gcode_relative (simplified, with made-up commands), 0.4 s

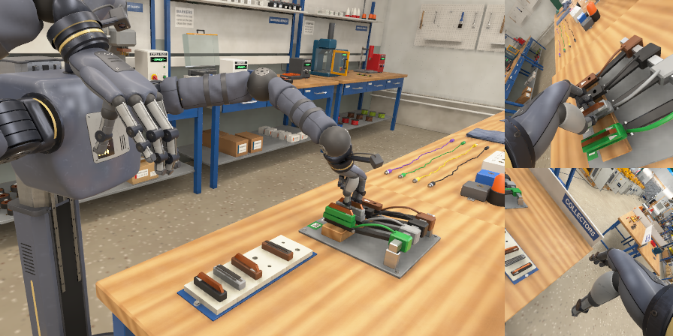R 437 -303 1225, 0 0 -100, 100 0 0, 96, tips 15 -12 123, 21 106 124, 4 106 125, -13 107 122, -28 104 102. L 668 290 960, 0 1 -100, -34 -94 -1, 15, tips 15 -31 124, 24 -61 125, 6 -62 125, -10 -43 56, -22 -42 50. Base. Camera 765 -707 1392, -34 88 -34, 92 38 6

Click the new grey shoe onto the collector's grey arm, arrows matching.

T2 G91 G1 X0.0 Y0.0 Z0.0 A0.0 B0.0 C0.0 S24.0
T2 M100 (thumb) -0.5 14.7 2.5
T2 M100 (index) 1.0 -9.7 1.2
T2 M100 (middle) 1.5 -9.7 1.6
